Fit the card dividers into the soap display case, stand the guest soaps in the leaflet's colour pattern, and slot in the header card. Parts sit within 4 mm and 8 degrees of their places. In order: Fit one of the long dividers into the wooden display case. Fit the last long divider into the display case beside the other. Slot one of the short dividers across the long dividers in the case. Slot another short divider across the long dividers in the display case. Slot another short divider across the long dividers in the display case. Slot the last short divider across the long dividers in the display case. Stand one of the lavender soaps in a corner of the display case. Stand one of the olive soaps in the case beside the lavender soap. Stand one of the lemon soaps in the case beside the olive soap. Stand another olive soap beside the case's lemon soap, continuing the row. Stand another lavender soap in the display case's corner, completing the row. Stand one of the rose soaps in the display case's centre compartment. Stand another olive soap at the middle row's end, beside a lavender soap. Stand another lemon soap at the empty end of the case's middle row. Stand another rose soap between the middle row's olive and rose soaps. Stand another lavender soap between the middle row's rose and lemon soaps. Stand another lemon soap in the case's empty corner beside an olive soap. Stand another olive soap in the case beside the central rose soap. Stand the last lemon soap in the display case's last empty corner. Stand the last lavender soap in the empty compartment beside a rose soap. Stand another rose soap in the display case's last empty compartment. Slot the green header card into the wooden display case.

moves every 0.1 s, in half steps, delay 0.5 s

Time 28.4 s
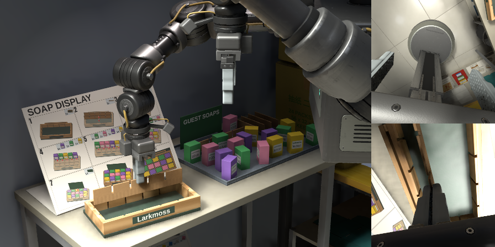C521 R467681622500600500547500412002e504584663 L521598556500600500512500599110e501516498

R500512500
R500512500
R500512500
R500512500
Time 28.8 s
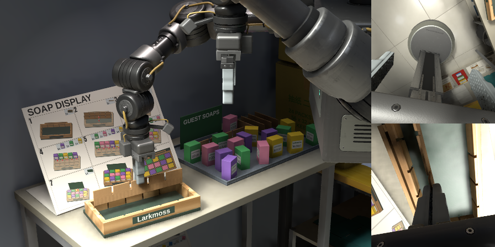C521 R467681622501600500547500412002e504584662 L521598556500600500512500599110e501516498

R500512500
R500512500
R500514500
R500514500
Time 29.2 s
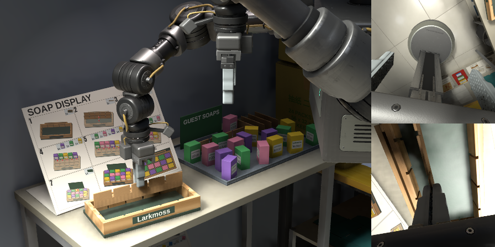C521 R468684622501600500547500412002e504586662 L521598556500600500512500599110e501516498

R502512501
R500512500
R500512500
R500512500
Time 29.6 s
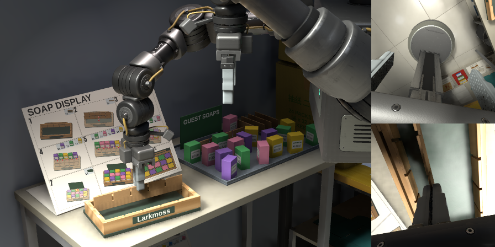C521 R467686622501600500547500412002e504587661 L521598556500600500512500599110e501516498

R500512500
R500512500
hold
hold
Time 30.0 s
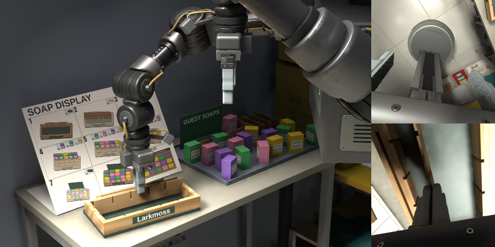C521 R468689622501600500547500412002e504589661 L521598556500600500512500599110e501516498

R500502500500500500514
hold
hold
hold
